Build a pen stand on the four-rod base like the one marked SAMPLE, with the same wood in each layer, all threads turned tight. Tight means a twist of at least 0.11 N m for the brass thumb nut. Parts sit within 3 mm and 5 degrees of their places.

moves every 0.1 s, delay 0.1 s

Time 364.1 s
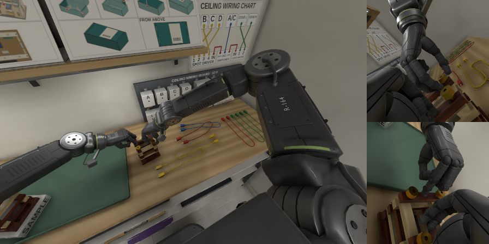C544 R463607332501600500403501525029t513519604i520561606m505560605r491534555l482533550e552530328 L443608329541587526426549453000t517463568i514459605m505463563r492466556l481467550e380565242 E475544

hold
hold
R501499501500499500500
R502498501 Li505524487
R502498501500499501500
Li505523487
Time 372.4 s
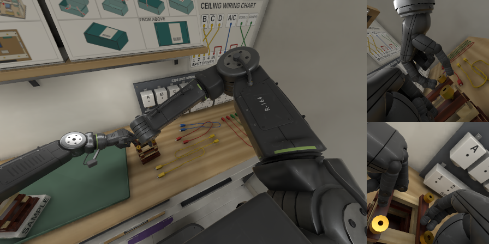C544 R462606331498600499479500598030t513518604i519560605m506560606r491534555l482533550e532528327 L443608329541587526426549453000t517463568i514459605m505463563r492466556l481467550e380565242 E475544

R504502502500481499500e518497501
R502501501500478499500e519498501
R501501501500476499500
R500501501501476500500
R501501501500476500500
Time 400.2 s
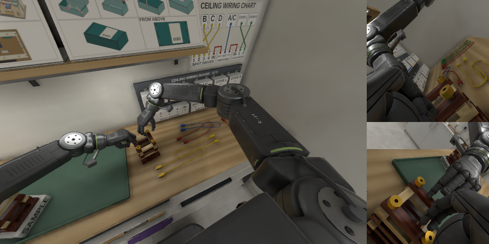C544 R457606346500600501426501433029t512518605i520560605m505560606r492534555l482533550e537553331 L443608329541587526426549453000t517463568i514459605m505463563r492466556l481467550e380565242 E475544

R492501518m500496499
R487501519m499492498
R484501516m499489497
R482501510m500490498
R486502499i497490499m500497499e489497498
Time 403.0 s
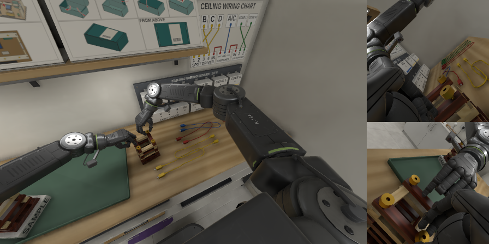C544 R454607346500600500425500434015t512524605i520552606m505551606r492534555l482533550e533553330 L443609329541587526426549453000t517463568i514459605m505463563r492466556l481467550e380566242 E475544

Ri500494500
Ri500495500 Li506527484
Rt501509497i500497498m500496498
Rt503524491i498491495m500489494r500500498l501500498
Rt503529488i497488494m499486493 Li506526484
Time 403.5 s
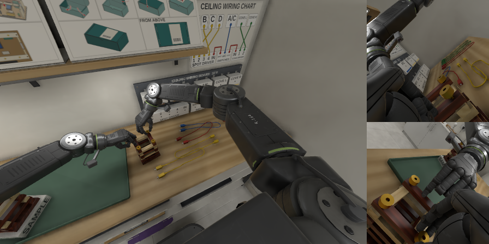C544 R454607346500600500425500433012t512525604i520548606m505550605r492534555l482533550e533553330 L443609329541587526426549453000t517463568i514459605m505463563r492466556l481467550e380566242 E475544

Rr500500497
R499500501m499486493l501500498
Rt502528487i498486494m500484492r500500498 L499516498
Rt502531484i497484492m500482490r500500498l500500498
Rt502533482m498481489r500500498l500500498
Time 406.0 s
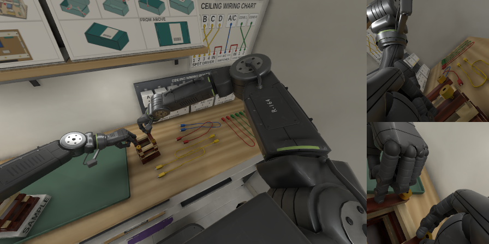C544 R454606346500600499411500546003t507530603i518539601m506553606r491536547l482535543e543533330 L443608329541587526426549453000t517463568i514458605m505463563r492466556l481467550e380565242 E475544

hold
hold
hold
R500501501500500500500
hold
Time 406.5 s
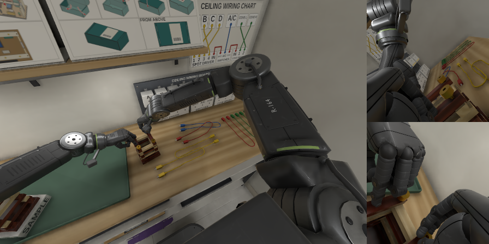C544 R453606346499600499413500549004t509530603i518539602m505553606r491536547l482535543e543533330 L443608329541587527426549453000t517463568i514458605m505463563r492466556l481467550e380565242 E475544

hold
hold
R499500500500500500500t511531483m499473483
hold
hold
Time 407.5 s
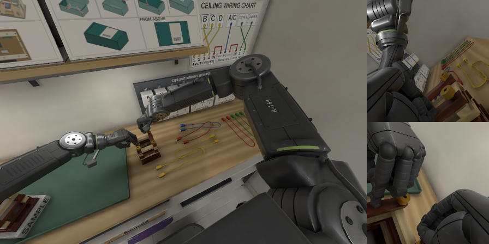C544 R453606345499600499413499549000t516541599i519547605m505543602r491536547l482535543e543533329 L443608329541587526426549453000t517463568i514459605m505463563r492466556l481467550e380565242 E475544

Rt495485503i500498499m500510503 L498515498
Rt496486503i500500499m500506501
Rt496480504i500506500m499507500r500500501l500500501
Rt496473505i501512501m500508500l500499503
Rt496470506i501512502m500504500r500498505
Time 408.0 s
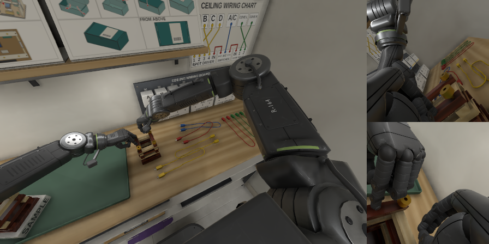C544 R453606345498600499413499549004t515537599i519549604m505558605r491536548l482535543e543533329 L444608328541587526426549453000t517463568i514457605m505463563r492466556l481467550e380565242 E475544

Rt496468505r500499503l501499504
Rt496467504i500504500r500497504l500500503 L498514499
Rt496466503r500498503
Rt494469502r500499503
Rt498499501l500500501 L498515499
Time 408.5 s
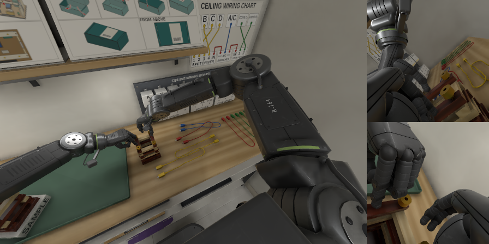C544 R453606345499600499413499549043t512504604i520560605m505560606r492533553l481534548e543533329 L443608329541587526426549453000t517463568i514459605m505463563r492466556l481467550e380565242 E475544

Rt501514500
Rt502518500r500501501
Rt502513499l501500501
Rt502510499
Rt503510499r500500501 Li505525485
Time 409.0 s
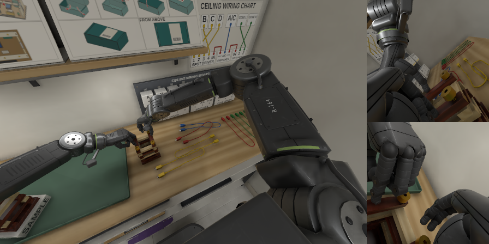C544 R453606346499600499413499549036t511512605i520560605m505560606r492534555l482534549e543533329 L443608329541587526426548453000t517463568i515461604m505463563r492466556l481467550e380565242 E475544

Rt503510499l500499501 Li505524485
Rt503510499
Rt503511499
hold
Rt504511499 Li505522486
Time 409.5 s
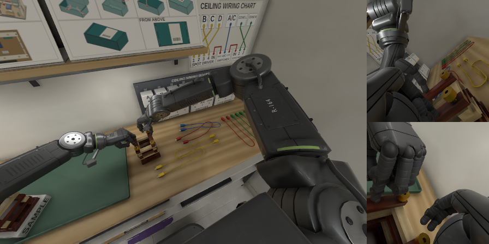C544 R453606346499600499413500549032t511516605i520560605m505560606r492534556l482533550e543533329 L443608329540588526426548453000t517463568i515463604m505463563r492466556l481467550e380565242 E475544

Rt504511499
L500516498
Rt504511498 Li505521487
Rt504511498 Li504520487
hold
R498498502500501500500t504511498 L500513498i504519488
R499492503t504511498 L500507498i504518489
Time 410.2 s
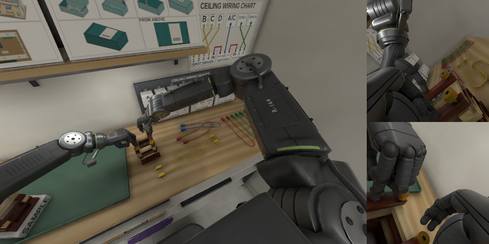C544 R454606345499600499413500549030t512518605i520560605m505560606r492534556l482533550e543532329 L443608329540588526426548453000t517463568i515464603m505463563r492466556l481467550e380565242 E475544

R499487504501501499500 L500502498
R499484502 L501496497
R500485500t500503499 L502495497
Rt498494501 Li501505496
Rt498492501 Li499493504
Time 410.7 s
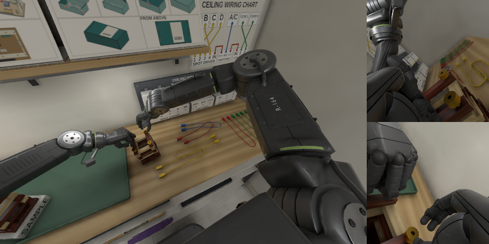C544 R454601346500600500413500550021t515527603i520560605m505560606r492534556l482533550e545529327 L444606328540588525426547452000t517464568i517473598m505463563r492466556l481467550e381563241 E475544

L501498498i498489506
Li498491505
Rt499498501 Li499495502
Li499497501
hold
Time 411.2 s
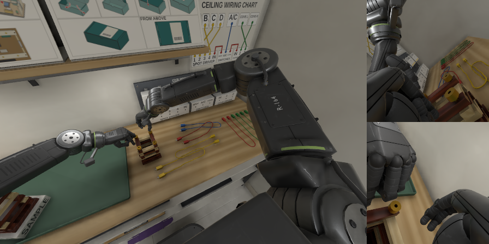C544 R454600346500600500413500550029t513519604i520560605m505560606r492534556l482533550e545529327 L444606328540588525425547453000t517463568i515463604m505463563r492466556l481467550e380562240 E475544

R502500498
R503500498
hold
hold
hold
hold
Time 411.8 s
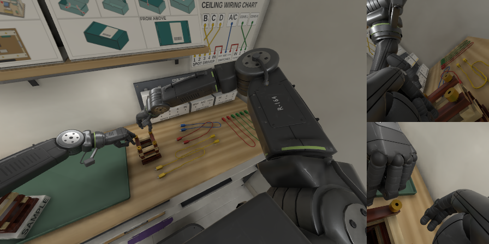C544 R455600345500600500413500550029t513519605i520560605m505560606r492534556l482533550e545529327 L444606328540588525425547453000t517463568i515462604m505463563r492466556l481467550e380563240 E475544

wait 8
R501500499500496500500 L504499502500503500500
R502500499500491500500 L507500505500506500500
R503501499500485500500 L509501506500507500500
R503501500500480501500 L509503506500507499500
R503500500500478501500
R502500500500477501500e505515503
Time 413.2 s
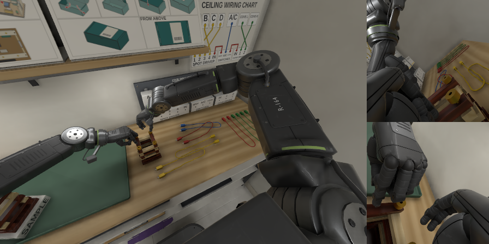C544 R455601345501600500407501537029t513519605i520560605m505560606r492534556l482533550e547531328 L446606329541588522422547458000t517463568i515462604m505463563r492466556l481467550e382564244 E475544

R503500499500476500500
R503500499500476500500
R503501499500476500500
R504501500500476500500
R503501500500476501500
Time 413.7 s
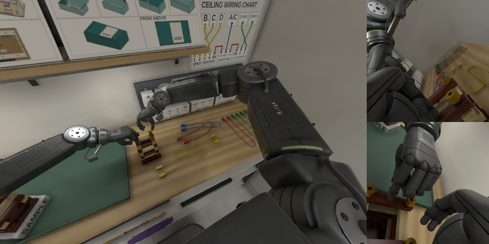C544 R456601346501600500400501505029t513519605i520560605m505560606r492534556l482533550e549538329 L447606330542588521422548459000t517463568i515462604m505463563r492466556l481467550e383565245 E475544

R503501499500476501500
R503501499500476501500
R503501499501476500500e490514501
R503501499501476500500
R503500499501476500500
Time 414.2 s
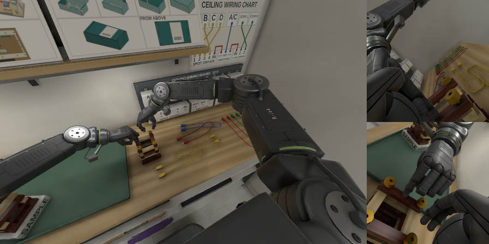C544 R457601346500600500404500471029t513519605i520560605m505560606r492534556l482533550e548546330 L447606330542588521422548459000t517463568i515462604m505463563r492466556l481467550e383565245 E475544

R503501499500476500500
R503501499500477500500
R503503499500480500500
R502506499500483500500
R502510499e487506500
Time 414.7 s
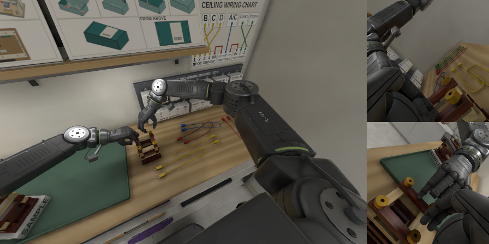C544 R458602346500600500419500442029t513519605i520560605m505560606r492534556l482533550e542550330 L447607330542588521422548459000t517463568i515462604m505463563r492466556l481467550e383565245 E475544

R501514499
R501511499501498500500
hold
R501502499
R501500499500500500500
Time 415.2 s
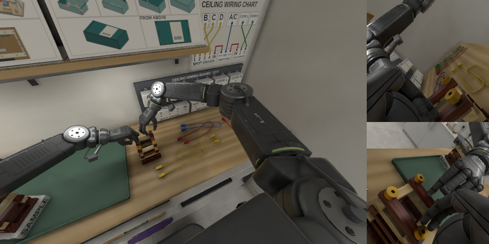C544 R458606346500600500425500434029t513519605i520560605m505560606r492534556l482533550e540552330 L447606330542588521422548459000t517463568i515462604m505463563r492466556l481467550e383565245 E475544

hold
hold
L501501499
L501504499
L501506499
L501508499
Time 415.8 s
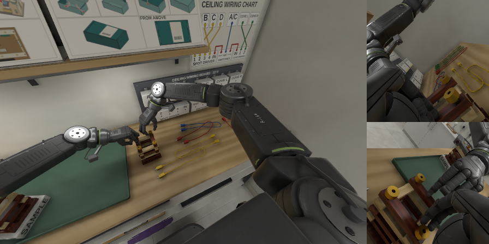C544 R459606346500600500425500434029t513519605i520560605m505560606r492534556l482533550e540552330 L447607330542588521422548459000t517463568i515462604m505463563r492466556l481467550e383565245 E475544

L501509499i500498501
L501511500500500501500
L501512500
L502513500
L503514501i500501500
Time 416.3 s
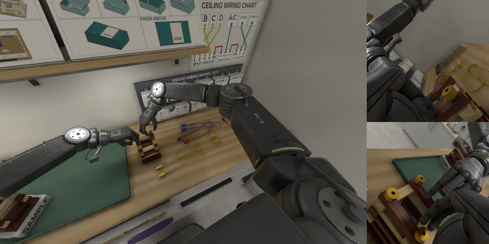C544 R458606346500600501425500434029t513519605i520560605m505560606r492534556l482533550e539552331 L446608330543588522422548460000t517463568i514458605m505463563r492466556l481467550e383567246 E475544

L503515501
hold
hold
Li500503499
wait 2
R500500500 Li500503499
R500500499 L503515501i500503499
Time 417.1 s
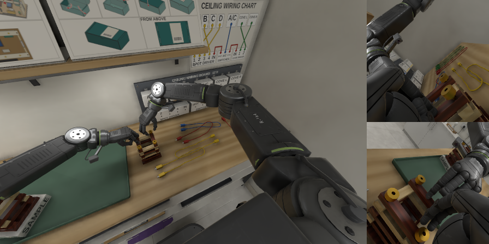C544 R458606347500600501425500434029t513519605i520560605m505560606r492534556l482533550e539553331 L446608331543587522422549460000t517463568i514458605m505463563r492466556l481467550e383567246 E475544

R500500499
L503516501i500503499
Li500504499
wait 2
Li501505498
Li501504498
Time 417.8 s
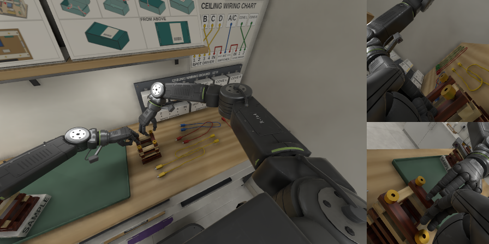C544 R458606346500600501425500434029t513519605i520560605m505560606r492534556l482533550e539553332 L446608331543587523422549460000t517463568i514458605m505463563r492466556l481467550e383567247 E475544

R500501503 Li501506498
R500501504 Li501508497
Li501507497
Li501506498
Li501508497
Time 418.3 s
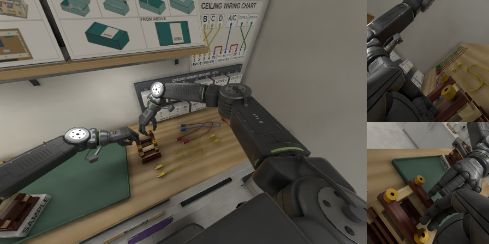C544 R458606347500600501425500434029t513519605i520560605m505560606r492534556l482533550e538553332 L446608331543587523423549460000t517463568i514457605m505463563r492466556l481467550e383567246 E475544

Li502510496
L504515502i501507497
hold
R501500500499499500500 Li501506498
R501500499499498500500 L503516501i501505499
hold
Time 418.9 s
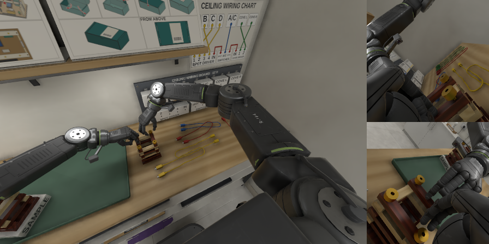C544 R458606347500600500425500434029t513519605i520560605m505560606r492534556l482533550e538553331 L446608331543587523422549460000t517463568i514458605m505463563r492466556l481467550e383567247 E475544

Li501509497
Li501508497
hold
Li501508497
Rt500502500i500499500m500498500 Li502509496
Rt500506500i500495500m500494500
Li502510496
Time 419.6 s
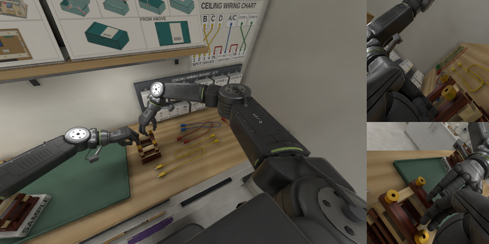C544 R458606346500600500426500433029t513519605i520560605m505560606r492534556l482533550e538553331 L446608331543587523422549460000t517463568i514458605m505463563r492466556l481467550e383567247 E475544

Rt500506500i500495500m500494500 Li501510496
Rt500506500i500495500m500494500 Li501509496
Rt500505500i500495500m500494500 Li501510496
Rt500500499i500495500m500494499
Ri500495500m500499499
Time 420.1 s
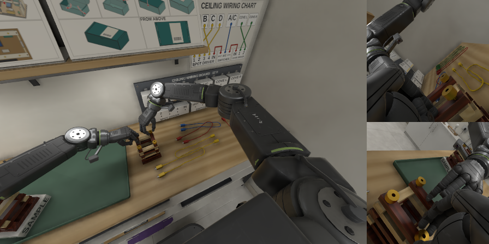C544 R458606346500600500426500433014t513526605i520552605m505551606r492534556l482533550e538553331 L446608331543587523423549460000t517463568i515458605m505463563r492466556l481467550e383567246 E475544

Ri500495500 Li502511496
Rt500506499i500499499m500497499
Rt502520494i499493497m500490496r500500498l501500498
Rt503529488i497488494m499486493 Li501509496
Ri497487495m499486493r500500497
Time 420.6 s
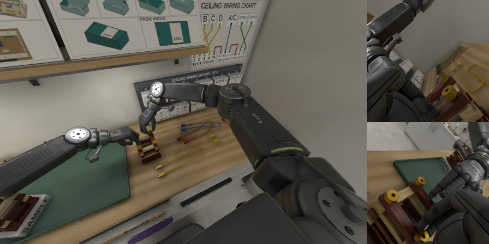C544 R458606346500600500426500433011t513526604i520550605m505550606r492534555l482533550e538553331 L446608331543587523422549460000t517463568i515460605m505463563r492466556l481467550e383567246 E475544

Rt502525489l501500498
Rt502527487i498486494m501485492r500500498 Li502510496
Rt502530485i498484493m501483491r500500498l500500498 Li502511495
Rt503533482i498483492m501482490r500500498l500500498
Rt503534482i497483492r500500498
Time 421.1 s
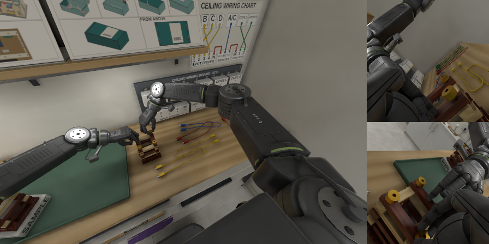C544 R458606346500600500426500433008t514528604i519549605m504549605r492533552l483533547e538553331 L446608331543587523422549460000t517463568i514459605m505463563r492466556l481467550e383567247 E475544

R500500501t502534481i496486493m499481489r500500498l500500498 Li502512495
Ri494492496m500480488r500500498
Li502512495
hold
Rt503532482i497488494m498479488r500501499l500501499 Li500511495
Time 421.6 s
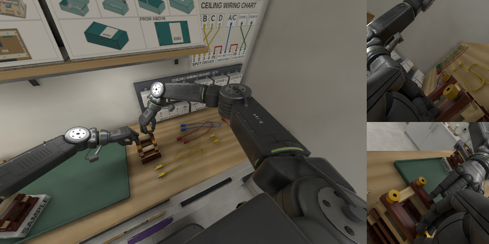C544 R458606346500600500426500433006t514530604i520545604m506551606r492533549l482533544e538553331 L446608331543587523423549459000t517463568i516459605m505463563r492466556l481467550e383567246 E475544

R498500502500503500500 Li501510496
R498500502500512500500
R499500502500523500500
R499500502500534500500r500501499l500501499e525488501 Li499511495
R499500503500541500500 Li499510496
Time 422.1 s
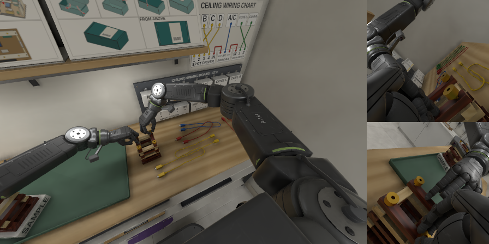C544 R458606345500600500419500441006t513530604i519545604m505551606r492534548l482534544e541552331 L445608331543587523423549459000t517463568i517460605m505463563r492466556l481467550e383567247 E475544

R499500503500546500500 Li500511495
R499500503500548501500e518464497 Li501511495
R499500504500548501500m499477487r499501499 Li502511496
R500500504500548501500e498454494 Li501513494
R501500503500548501500e496468495
